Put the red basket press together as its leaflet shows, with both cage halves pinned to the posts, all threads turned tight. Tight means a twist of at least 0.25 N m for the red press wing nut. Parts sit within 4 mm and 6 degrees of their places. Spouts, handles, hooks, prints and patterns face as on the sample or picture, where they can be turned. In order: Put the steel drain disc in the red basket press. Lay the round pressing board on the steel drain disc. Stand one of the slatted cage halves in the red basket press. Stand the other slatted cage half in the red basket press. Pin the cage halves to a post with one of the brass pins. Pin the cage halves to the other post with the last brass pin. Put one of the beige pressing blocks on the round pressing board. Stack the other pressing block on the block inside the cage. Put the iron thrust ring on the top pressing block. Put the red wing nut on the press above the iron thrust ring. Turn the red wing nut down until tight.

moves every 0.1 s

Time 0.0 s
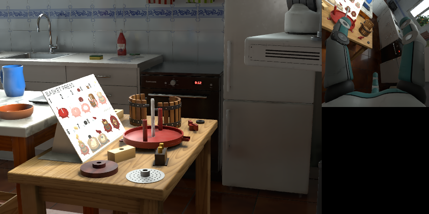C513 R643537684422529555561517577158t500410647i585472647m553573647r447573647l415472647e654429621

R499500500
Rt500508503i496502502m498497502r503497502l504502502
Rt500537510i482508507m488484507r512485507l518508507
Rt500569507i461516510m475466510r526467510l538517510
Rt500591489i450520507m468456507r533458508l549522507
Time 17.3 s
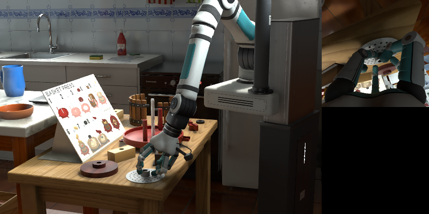C513 R493644611458591501409458502054t500496643i526492608m530541646r470541646l475491608e552498649

R500504501
R500502501t500501499
Rt500502498
Rt500502497
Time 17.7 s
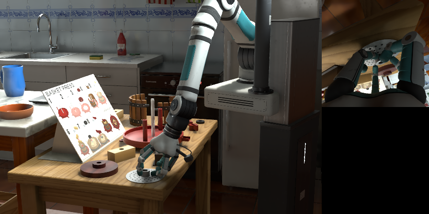C513 R493645611458591501409458502052t500500640i526492608m530541646r470541646l475491608e552499649

Rt500502497
Rt500499501
Rt500497504
Rt500496505
Rt500496504m493490501r507490500
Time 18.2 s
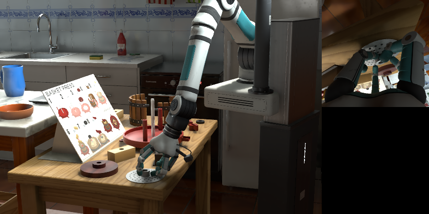C513 R493645611458591501409458502051t500500641i526492608m530541646r471541646l475491608e552499649

Rt500495504m496494503r504494503
Rt500495502m495493502r505493502
Rt500496501m492489498r508489498
Rt500497499m491487497r509487496
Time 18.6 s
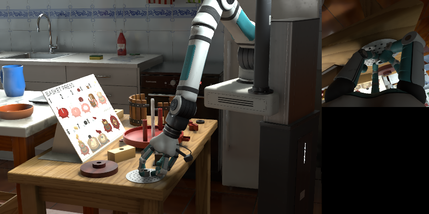C513 R493645611458591501409458502034t500499640i526492608m522530647r478530647l475491608e552499649

Rt500498498m491487496r509487496
Rt500500497m490488495r509489497
Rt500502498m487489494r510490496
Rt500500503m485490493r510492496
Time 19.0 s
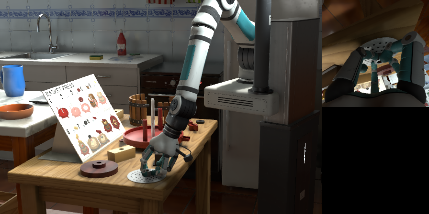C513 R493645611458591501409458502025t500499638i526492608m521522646r480522646l475491608e552499649

Rt500499505m482492492
Rt500500506m480494492
Rt500501505m481494492
hold
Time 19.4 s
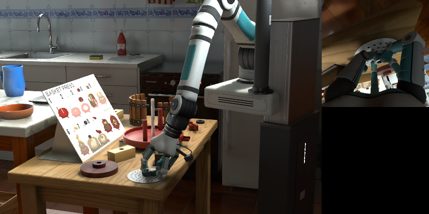C513 R493644611458591501409458502025t500501643i526492608m519523646r478522647l475491608e552499649

R500501501t500495500
R500497501t500485504m482491491
R500492502500501501500r512493495
R500484504t500486504m484493493r513495496
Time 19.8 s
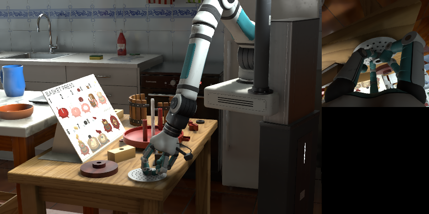C513 R493643611458591502409458503025t500494643i526492608m516519644r476517646l475491608e552498650

R501476506500502500500t500490501m485497494r514499497
R501468513499504499500t500498498m486499495r515501497
R501462519499506499500
R501456524500508500500
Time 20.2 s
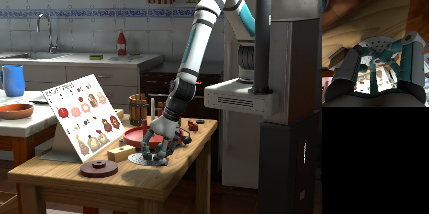C513 R493629617459591503409459509028t500490642i526492608m516519644r476519646l475491608e557489657

R501453528500509500500t500513498
R501452530500510499500
R501452530500510499500r515499496
R502452530501510499500t500504499r515498496
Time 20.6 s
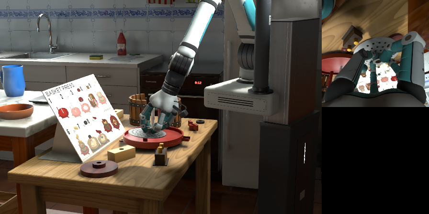C513 R494609630461592509411460522024t500499642i526492608m516521645r476520647l475491608e566478671

R502453531501510500500m486496494
R501457535501510500500
R501463540500511500500
R502473546500511500500
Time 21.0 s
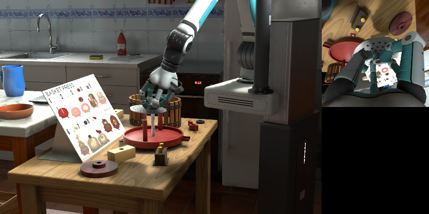C513 R494593645463592514415460535024t500498643i526492608m516521645r476520647l475491608e577471685

R502482551501511500500
R502491554501510500500
R502496555501510501500
R502499556502510501500
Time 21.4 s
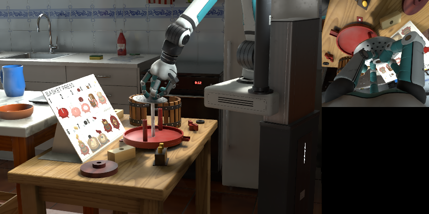C513 R495590669466592520421460547024t500498643i526492608m516521645r476520647l475491608e585468695

R502499555502510501500
R503499553501509501500
R503498551501509501500
R502499545501508501500
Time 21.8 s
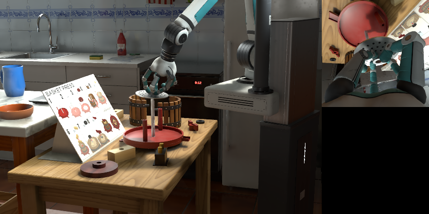C513 R496590691468591525429459557024t500498643i526492608m516521645r476520647l475491608e590468699

R501501536501506501500
R501505523502504501500
R501509511
R501507503
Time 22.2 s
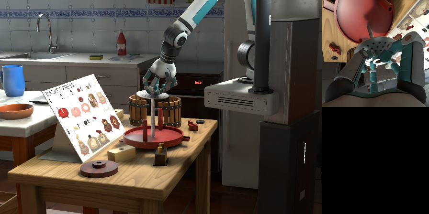C513 R496593699469591528432458560024t500498643i526492608m516521645r476520647l475491608e589468699

hold
hold
hold
hold
R501498500499500499500
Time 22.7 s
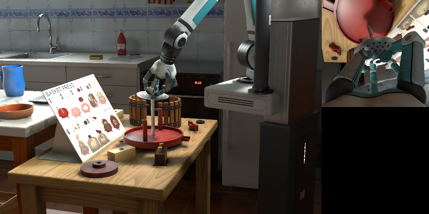C513 R496593699469591528432458560024t500498643i526492608m516521645r476520647l475491608e589468699

R500499500498500498500
R500500500498501497500
R500500500498501497500
R500503500498500496500
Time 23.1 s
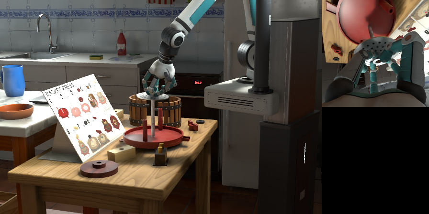C513 R495594699473593526431463562024t500498643i526492608m516521645r476520647l475491608e587468699

R499508500498500495500
R500519500
R501529500
R501534500501500501500
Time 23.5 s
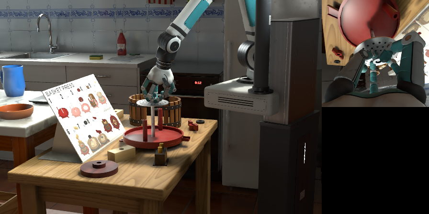C513 R495602699477594524429467562024t500498643i526492608m516521645r476520647l475491608e578469698

R501535500502500502500
R502535500502500503500
R502534500502500503500
R501534500502500502500
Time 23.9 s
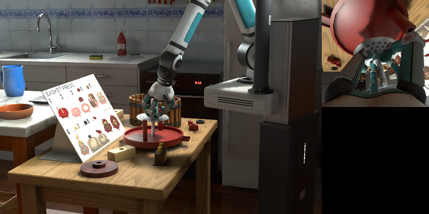C513 R495618699475593527430463561024t500498643i526492608m516522645r476520647l475491608e564474694

R501534500502500502500
R501533500502500503500
R501530500502500503500
R501521500502500502500
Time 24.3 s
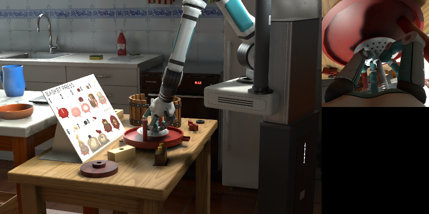C513 R495633699472592529431460560024t500499643i526492608m516521645r476520647l475491608e550481690

R501512500
R501505500
hold
hold
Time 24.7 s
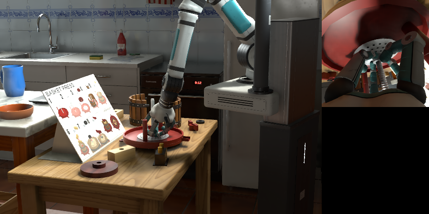C513 R495637699472591530431459560024t500499642i526492608m516522645r476521647l475491608e546484688

Rt500501500m503506499r496507500
Rt500501500m506508500r493510501
Rt500499500m505506498r493510501
Rm506508499r492511501
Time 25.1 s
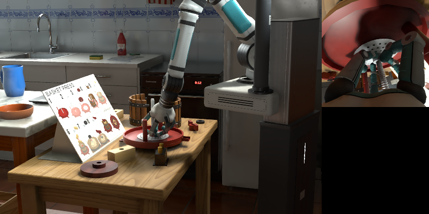C513 R495636699472591530431459560036t500499642i526492608m521528644r470530648l475491608e546483688

R501500501t500500499m507510501r492510500
Rt500501500m509512502r492510499
Rm509512501
Rm508510500
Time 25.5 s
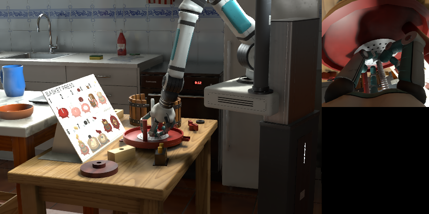C513 R495637699472591530431459560055t500499642i526492608m530541645r462540647l475491608e546484688

hold
hold
R502490499m501502500
R503479498
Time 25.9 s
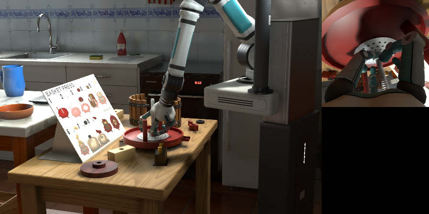C513 R495634698472591530431459560060t500499643i526492608m534546645r461541647l475491608e547483689

R503465499
R502454500m500500501r503502500
R501445500r504504500
R499441498499499500500m500500501r504504500
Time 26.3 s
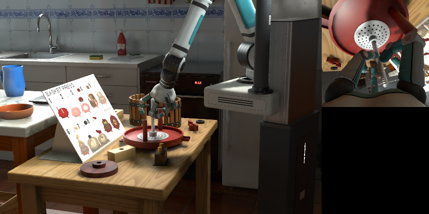C513 R495614698471591530432458560060t500499642i526492608m534546645r464543647l475491608e565473693

R495441491497497501500m500500501r503503500
R491444483494494503500
R485452472491490505500r501501500
R480460464488488507500
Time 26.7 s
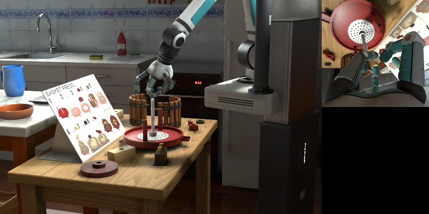C513 R490592688463592517427461556060t500499642i526492608m534546646r466545647l475491608e586468698

R476470457486486509500r500501500
R474479454486485510500
R472489451487486510500
R471497449488487510500
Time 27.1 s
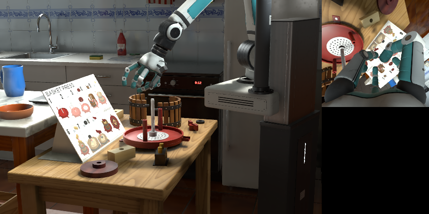C513 R480584670452587494423461550061t500499642i526492608m534546646r466546647l475491608e588468699

R470500448491487509500
R471503449495488508500
R473513450500489505500
R476525453505490502500
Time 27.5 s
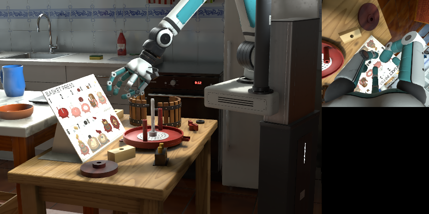C513 R467585648445581479419456539061t500499642i526492608m534546646r466546647l475491608e575470692

R480539461510490497500
R484549469513491494500
R486554475514492492500
R487554477514493492500
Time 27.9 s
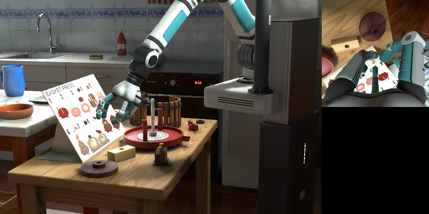C513 R459608632456589489411458518061t500499642i526492608m534546646r466546647l475491608e555481678

R489550479513493492500
R491543481512493493500
R493532486509495495500
R496521490505497497500
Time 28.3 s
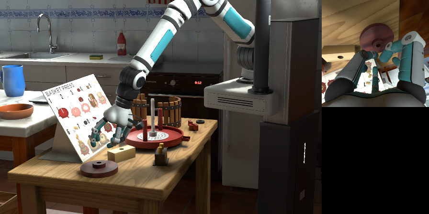C513 R455625625465594500406465504061t500499642i526492608m534546646r466546647l475491608e541495666

R498510496502498498500
hold
R501499501
hold
hold
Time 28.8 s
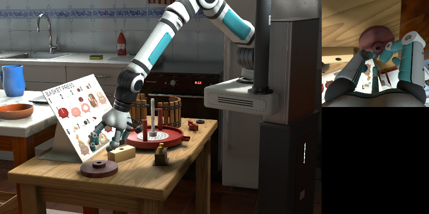C513 R455627624466594501406466502061t500499642i526492608m534546646r466546647l475491608e539498665

hold
Rt500503497i493502502
hold
Ri502499506
Ri510497508
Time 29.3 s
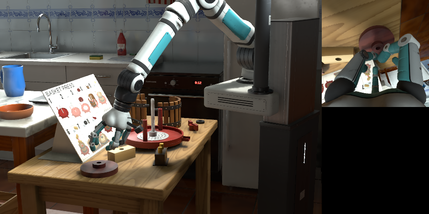C513 R455627624466594501406466502062t500502640i523493613m534546646r466546647l475491608e539498665

Ri510497508
Ri511497507
Ri511496506
Ri512496506
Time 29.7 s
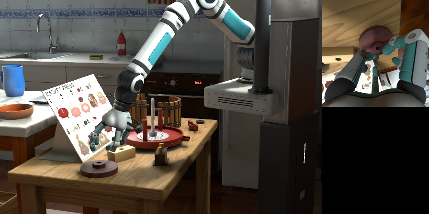C513 R455627624466594501406466502062t500503639i536488622m534546646r466546647l475491608e539498665

Ri512496505
Ri513496504
Ri512496504
Ri510497503
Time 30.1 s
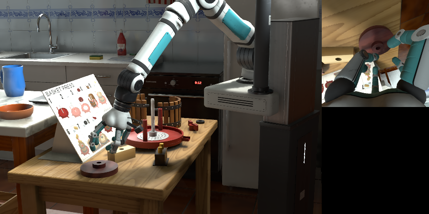C513 R455627624466594501406466502062t500503639i550484627m534546646r466546647l475491608e539498665

R501500500i508498503
R500505500i506498503
R500512500500501501500i505498503
R500519500i505498503
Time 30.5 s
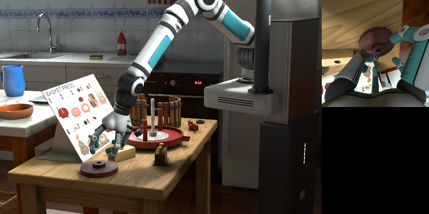C513 R455629624466594501406466503062t500503639i557482631m534546646r466546647l475491608e538499664

R500523500i505498503
R500522500i505498503
R500518500i505498503
R501513500i505498502
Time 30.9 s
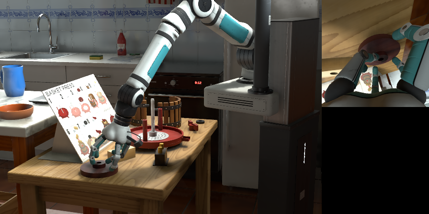C513 R454640624466594501406466503062t500503639i564479635m534546646r466546647l475491608e534505662

R501509501i505498502
R501504501i506498502
Ri506499502
Ri506499501
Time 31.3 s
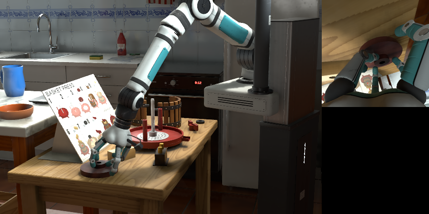C513 R454641624466594501406466503062t500503639i572477637m534546646r466546647l475491608e534507661

Rt500499501i506498501
Ri506498501
Ri506498501
Rt500497503i506498501
Rt500495505i506498500
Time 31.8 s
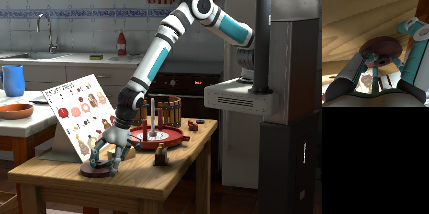C513 R454641624466594501406466503062t500503640i578475638m534546646r466546647l475491608e534507661

Rt500493506i506498500
Rt500491506i506498500
Rt500493504i506498500m493490501r508490501
Ri506498499m496494503r504494503
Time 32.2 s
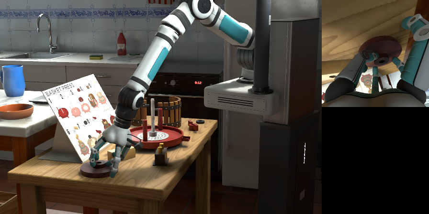C513 R454641624465594501406465503059t500502642i587472639m533545646r467545647l475491608e534506661

Rt500494503i506498499m493491501r509488500
Rt500501497i506498499m491489499r509487498
Rt500502496i506498499m490487498r510486497
Rt500502496i506498498m489486496r511486495
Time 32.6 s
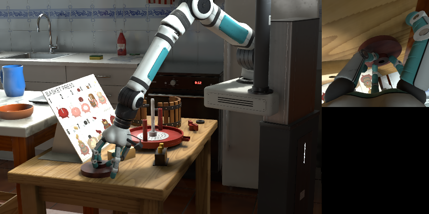C513 R454641624465594501406465503044t500501640i594469637m528536648r473533648l475491608e534506661

Rt500501499i506498498m487487495r514488495
Rt500500502i506498498m487491496
Rt500500503i506498498m487495497r514492496
Rt500501502i505498498
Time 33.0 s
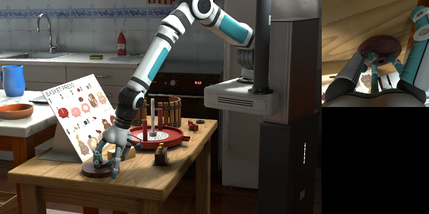C513 R454641624465594501406465503039t500501640i602467635m527530647r474530647l475491608e534506661

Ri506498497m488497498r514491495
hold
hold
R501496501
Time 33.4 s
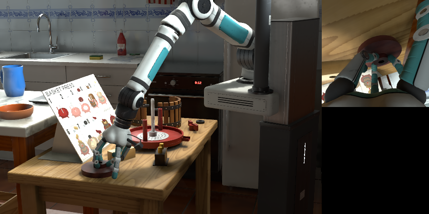C513 R454641624465594501406465503041t500502641i608465632m527532648r473531648l475491608e534506661

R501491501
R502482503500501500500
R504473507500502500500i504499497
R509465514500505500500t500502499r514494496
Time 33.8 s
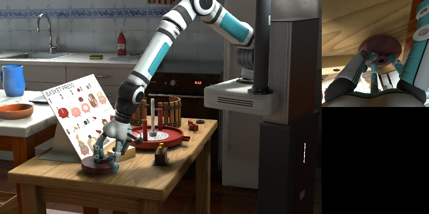C513 R455635625466594501406466504037t500500643i608465632m527531648r474526646l475491608e536502663

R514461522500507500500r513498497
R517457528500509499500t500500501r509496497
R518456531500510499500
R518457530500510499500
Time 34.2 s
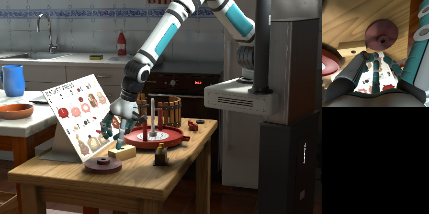C513 R460620635467594504407467514024t500501643i611464630m516528645r487523643l475491608e546488672

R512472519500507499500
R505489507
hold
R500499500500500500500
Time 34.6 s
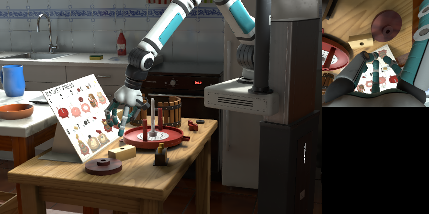C513 R464610641468595507408467522022t500501643i611464630m515528645r488521642l475491608e551484676

R501499501
Rt500502496m511509502r489511504
Rm512510502r488512505
R501499500m511510502r489512504
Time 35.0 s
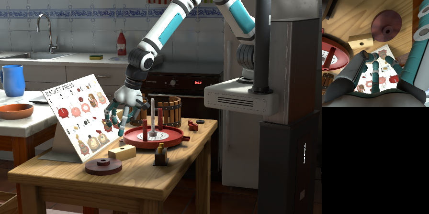C513 R464610642468595507408467522035t500502640i611464630m523533647r480528645l475491608e551484676

Rm509510500r491512502
Rm508510500r492511500
Rr492511500
Rr494509499
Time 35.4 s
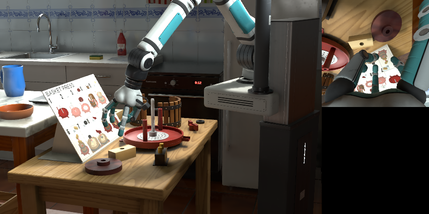C513 R464610641468595507408467522056t500503639i611464630m532544647r470541647l475491608e551484676

hold
hold
Rr499501500
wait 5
R502499500
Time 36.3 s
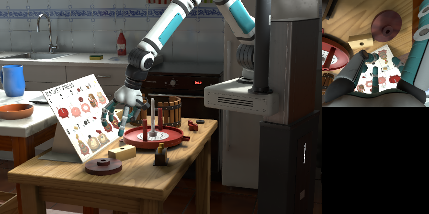C513 R464610641468595507408467522062t500503639i611464630m533546647r467546647l475491608e551484676

hold
hold
hold
R498504497500498500500
R496510493500496500500
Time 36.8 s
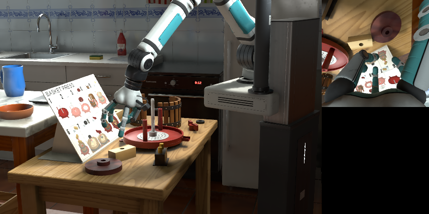C513 R464611641468595506408467521062t500503639i611464630m533546647r467546647l475491608e551484675

R493518487500494499500
R491523484500492499500
R490525482500491499500
R490523483500491500500
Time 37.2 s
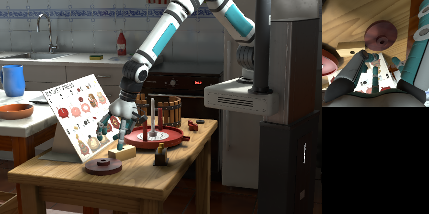C513 R460622633469595503405469509062t500503639i611464630m533546647r467546647l475491608e544491670

R493518487500493500500
R496512491500495500500
R498505496500497500500
hold
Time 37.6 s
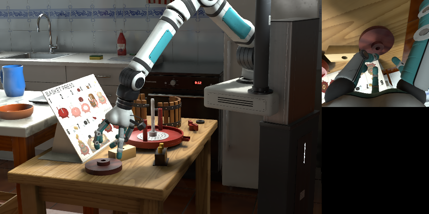C513 R458626630469595501405469503062t500503639i611464630m533546647r467546647l475491608e540496667

hold
hold
R501499500
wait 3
R501505501
R501512501
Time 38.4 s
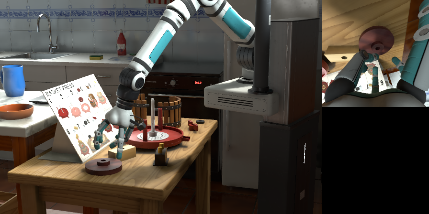C513 R458627630469595501405469503062t500503639i611464630m533546647r467546647l475491608e540496667

R500520500499500500500
R500523500
R501523501
R501519501
